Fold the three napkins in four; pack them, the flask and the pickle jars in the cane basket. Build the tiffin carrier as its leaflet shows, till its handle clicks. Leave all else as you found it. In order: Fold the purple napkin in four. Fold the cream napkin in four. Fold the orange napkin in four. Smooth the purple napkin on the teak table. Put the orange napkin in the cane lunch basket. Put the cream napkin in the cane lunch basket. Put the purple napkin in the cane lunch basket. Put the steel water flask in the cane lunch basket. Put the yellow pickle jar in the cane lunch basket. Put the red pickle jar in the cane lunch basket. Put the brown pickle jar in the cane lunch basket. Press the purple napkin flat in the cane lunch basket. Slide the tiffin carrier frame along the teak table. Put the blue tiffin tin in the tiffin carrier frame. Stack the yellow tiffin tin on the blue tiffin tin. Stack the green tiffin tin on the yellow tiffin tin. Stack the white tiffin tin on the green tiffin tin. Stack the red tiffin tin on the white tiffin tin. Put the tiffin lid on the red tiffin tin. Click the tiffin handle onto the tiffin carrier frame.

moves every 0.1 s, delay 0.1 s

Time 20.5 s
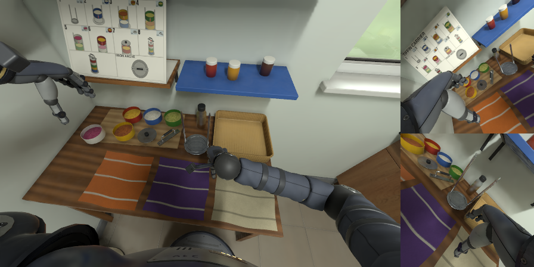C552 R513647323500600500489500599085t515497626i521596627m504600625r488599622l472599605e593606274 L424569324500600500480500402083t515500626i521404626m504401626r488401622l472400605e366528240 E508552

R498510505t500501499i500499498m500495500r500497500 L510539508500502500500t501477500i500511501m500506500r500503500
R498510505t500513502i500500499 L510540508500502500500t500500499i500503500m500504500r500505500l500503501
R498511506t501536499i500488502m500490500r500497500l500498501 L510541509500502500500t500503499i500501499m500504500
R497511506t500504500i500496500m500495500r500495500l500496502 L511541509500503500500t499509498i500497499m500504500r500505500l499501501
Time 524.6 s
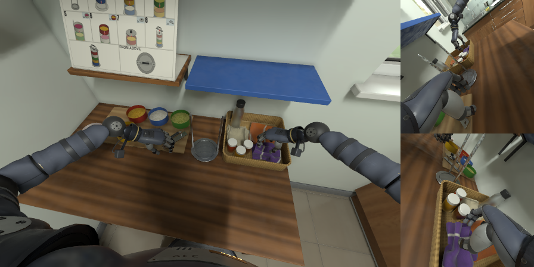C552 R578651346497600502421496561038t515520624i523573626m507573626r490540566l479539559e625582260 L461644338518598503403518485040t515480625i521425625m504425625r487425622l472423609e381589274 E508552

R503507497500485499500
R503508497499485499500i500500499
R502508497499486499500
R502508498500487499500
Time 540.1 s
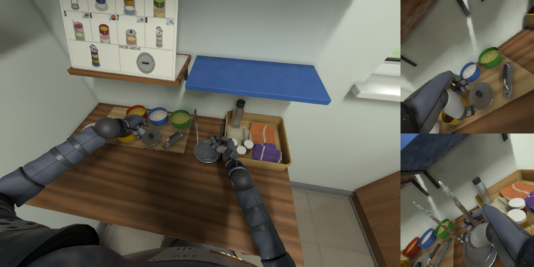C552 R514640346426535558561500579006t514536624i524558626m506557626r490540567l479539559e557632223 L434640361501599514486514402040t515480625i521425625m504425625r487425622l472423609e380593267 E508552

R487502491
R486502491
R486501491i500499500
R486501491e492499493
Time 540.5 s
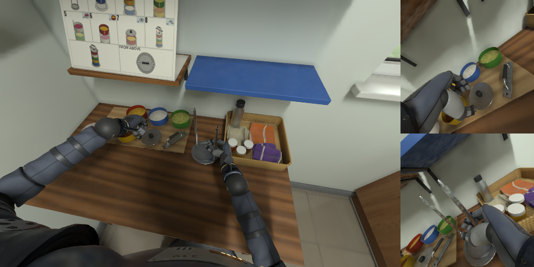C552 R509640342426535558561500579005t515537625i523557625m507557626r490540568l479539560e552631219 L434640361501599514486514402040t515480625i521425625m504425625r487425622l472423609e380593267 E508552

R486501491e496499494
R487501491r500501500e498499494
R487500491e498499494
R487501490r500500499e499499494
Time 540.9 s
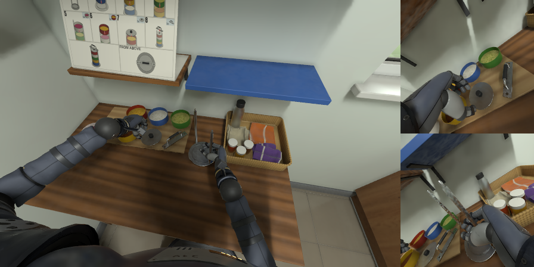C552 R503640338426534558561500579005t515537625i523556625m507557626r490541568l479539560e551631216 L434640361502599514486514402040t515480625i521425625m504425625r487425622l472423609e380593267 E508552

R487501490r500500499e499499494
R488501490r500500499e499499495
R488501491r500500499e497499495
R488501491e495499494
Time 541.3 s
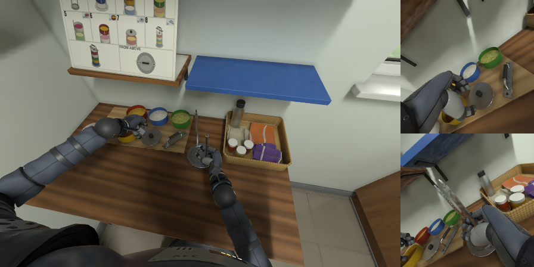C552 R498641334426535557561500579005t515537625i523557625m507557626r490541567l479539560e550630213 L434640361502599514486514402040t515480625i521425625m504425625r487425622l472423609e380593267 E508552

R489501491e494498494
R489500492e495498494
R490500492e495498494
R491501492e496499494
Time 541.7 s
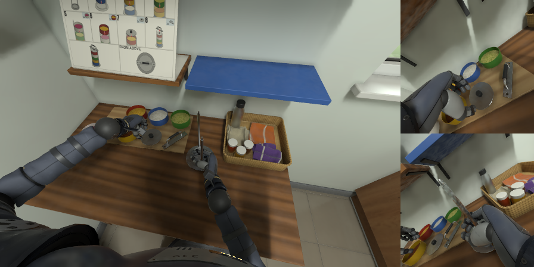C552 R494641330426534557561500579005t515537625i523557625m507557626r490540566l479539560e548630210 L434640361502599514486514402040t515480625i521425625m504425625r487425622l472423609e380593267 E508552

R492501493e497499495
R493501494e497499497
R494500496e498499498
R497500498i501499501r500499499e499500499
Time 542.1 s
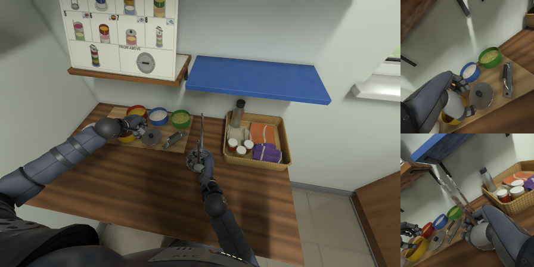C552 R491641328426534557561500579005t515537625i524557625m507557626r490540566l479539560e547629209 L434640361502599514486514402040t515480625i521425625m504425625r487425622l472423609e380593267 E508552

Re499500500
Ri500498500
Rr500500501
Ri499498499r500501501
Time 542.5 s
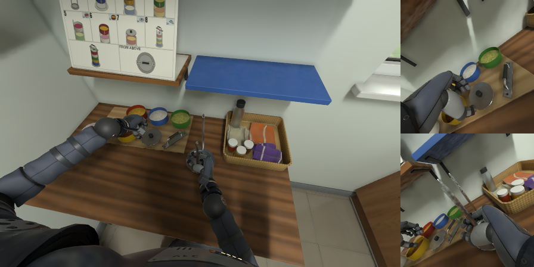C552 R491641327426534557561500579004t515537625i524556626m507557626r490540566l479539560e547629209 L434640361502599514486514402040t515480625i521425625m504425625r487425622l472423609e380593267 E508552

Rt500496500i500503499m500503500
R501500501t500494500i500507499m500506500
Rt500497500i500505500m500503500e506501504
R502500502t501491500i500511501m500510500
R503500503t501497500i500504501m500503500e509502506
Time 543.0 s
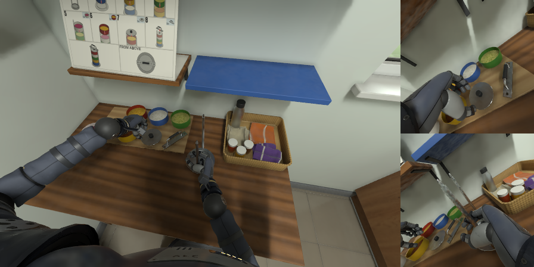C552 R491641328426534557561500579013t514533625i524561625m507561625r490540566l479539560e549630210 L434640361502599514486514402040t515480625i521425625m504425625r487425622l472423609e380593267 E508552

R504500503t500489500i500511500m500511500
R505500501t500498500i500502500m500502500
R507499498t500490500i500509500m500509500
R510499495t500485500i500514500m500514500
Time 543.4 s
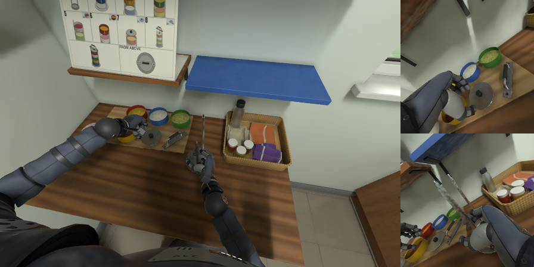C552 R493641328426534557561500579030t515525625i524569626m507569626r490540566l479539560e552630211 L434640361502599514486514402040t515480625i521425625m504425625r487425622l472423609e380593267 E508552

R515498490i500514500m500514500
R520497485
R524496482
R525496482500499499500e529495485
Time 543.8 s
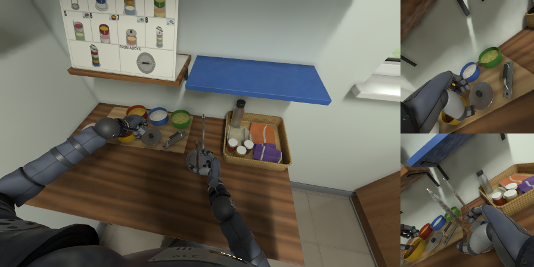C552 R500640323426535557561500579058t515510625i524583626m507584626r490540566l479539560e559629205 L434640361502599514486514402040t515480625i521425625m504425625r487425622l472423609e380593267 E508552

R524496486499497498500e538495494
R523496490499495496500e545495503
R523496494499493493500
R523496496498491491500
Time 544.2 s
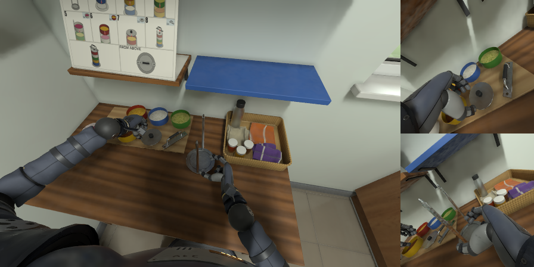C552 R510639318424539553557498582059t515510625i524584626m507584626r490540566l479539560e578626205 L434640361502599514486514402040t515480625i521425625m504425625r487425622l472423609e380593267 E508552

R523495497498489490500
R523495497498488490500
R523496498498489490500
R524495498498489489500
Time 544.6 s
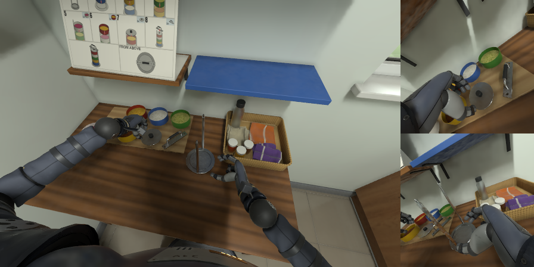C552 R520637316424552539542493590059t515510625i524584626m507584626r490540566l479539560e602618215 L434640361502599514486514402040t515480625i521425625m504425625r487425622l472423609e380593267 E508552

R524495497497488489500
R524495497498488489500
R523497498500488488500
R520497499502489487500
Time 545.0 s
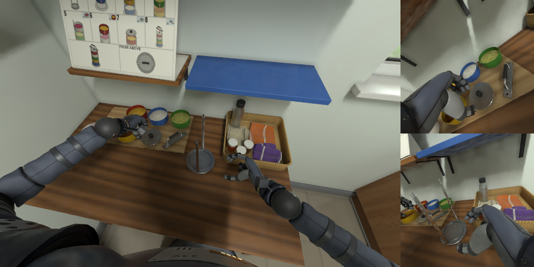C552 R531636314428565525525490596059t515510625i524584626m507584626r490540566l479539560e620602225 L434640361502599514486514402040t515480625i521425625m504425625r487425622l472423609e380593267 E508552

R517498501503490487500
R516498501504490488500
R516499502505490488500
R516499502505490487500
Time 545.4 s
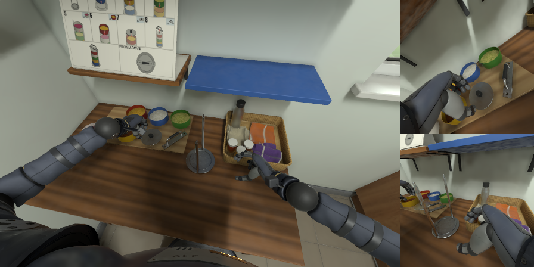C552 R539635314439577518507482598059t515510625i524584626m507584626r490540566l479539560e628591229 L434640361502599514486514402040t515480625i521425625m504425625r487425622l472423609e380593267 E508552

R516499501504490487500
R515499501504490488500
R514499501505490488500
R514499501505490488500
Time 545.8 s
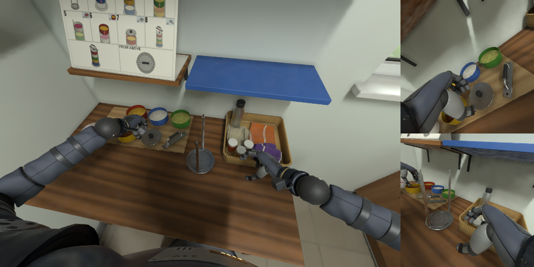C552 R546635314452586515488476596059t515510625i524584626m507584626r490540566l479539560e633582232 L434640361502599514486514402040t515480625i521425625m504425625r487425622l472423609e380593267 E508552

R514499501504491489500
R514499501504491489500
R513499501504491489500
R513499501504492489500
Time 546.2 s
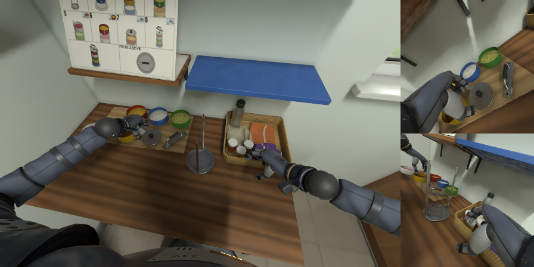C552 R553635315465592516470473592059t515510625i524584626m507584626r490540566l479539560e635575234 L434640361502599514486514402040t515480625i521425625m504425625r487425622l472423609e380593267 E508552

R512500501504492490500
R511500500504492491500
R510500500503493491500
R510499500503494491500
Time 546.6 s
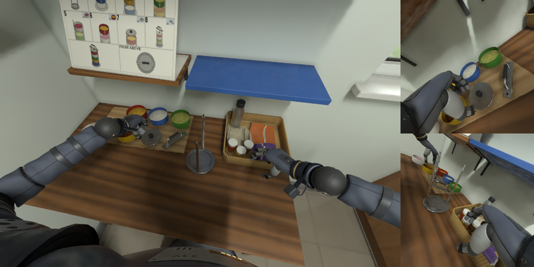C552 R559635315477596518455474586059t515510625i524584626m507584626r490540566l479539560e637570234 L434640361502599514486514402040t515480625i521425625m504425625r487425622l472423609e380593267 E508552

R510499501503494492500
R508500501502495494500
R504500500501497497500
hold
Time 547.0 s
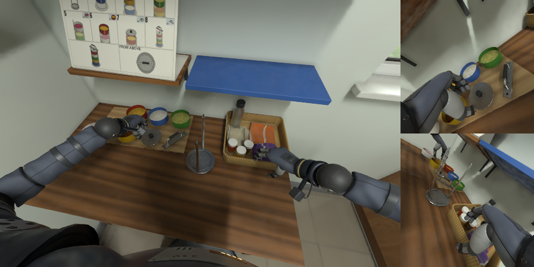C552 R563635316486597520446476581059t515510625i524584626m507584626r490540566l479539560e637568234 L434640361502599514486514402040t515480625i521425625m504425625r487425622l472423609e380593267 E508552

hold
hold
hold
Re501499502 L500499500e499502501
Re501501501 Le498504501
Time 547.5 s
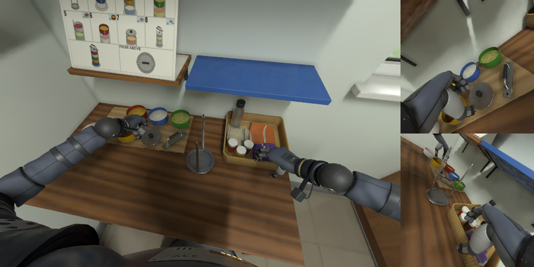C552 R563635316486597520446476580059t515510625i524584626m507584626r490540566l479539560e637567235 L434639361502599514486514402040t515480625i521425625m504425625r487425622l472423609e380593267 E508552

R500499500e501504499 Le498506502
Re502506498 Le497507502
R500499500e502509498 Le496509503
Re502510497 Le496511503
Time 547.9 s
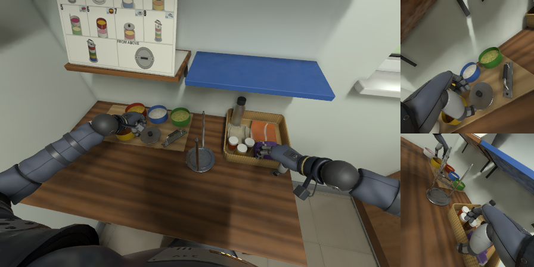C552 R563629315486597520446476580059t515510625i524584626m507584626r490540566l479539560e638564234 L434634361502599514486514402040t515480625i521425625m504425625r487425622l472423609e379590268 E508552

Re502511497 L500499500e497512503
Re501512497 Le497512503
Re501513497 Le497512504
Re501513497 Le497513504
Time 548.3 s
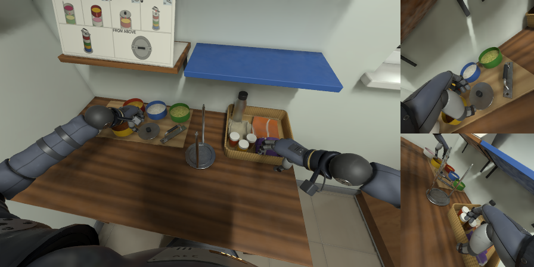C552 R563620316486597520446476580059t515510625i524584626m507584626r490540566l479539560e639561233 L434625361501599514486514402040t515480625i521425625m504425625r487425622l472423609e378587269 E508552

Re501512497 L500500500e498512504
R500500500e501511498 Le498511503
Re501510498 Le499509503
Re500509499 Le499508502
